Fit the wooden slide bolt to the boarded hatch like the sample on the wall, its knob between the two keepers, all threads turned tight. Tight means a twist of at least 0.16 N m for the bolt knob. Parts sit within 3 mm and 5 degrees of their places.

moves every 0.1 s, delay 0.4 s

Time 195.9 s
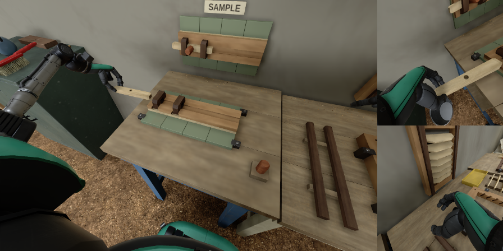C550 R632580338496576564600500506048t515515625i524578625m506578625r490540566l479539559e597585230 L411600396520597491462499407020t515470624i524435625m506435625r490458556l478458551e397556295 E522544

L505500498
L505500498500501500500
L505500498
L505500497500500500500
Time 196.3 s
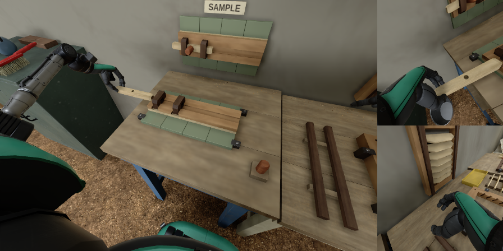C550 R632581338496576564600500506048t515515625i524578625m506578625r490540566l479539559e597585230 L414600395520598491462499407020t515470624i524435625m506435625r490458556l478458551e396557295 E522544

L505501497
L505501498500500501500
L505500498
L505500498
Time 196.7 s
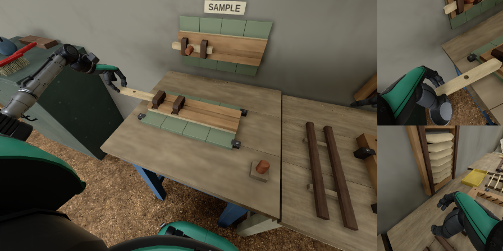C550 R632581338496576564600500506048t515515625i524578625m506578625r490540566l479539559e597585230 L416601394520598491462499408020t515470624i524435625m506435625r490458556l478458551e395557294 E522544

L505500498
L505499498
L505499497
L505499497
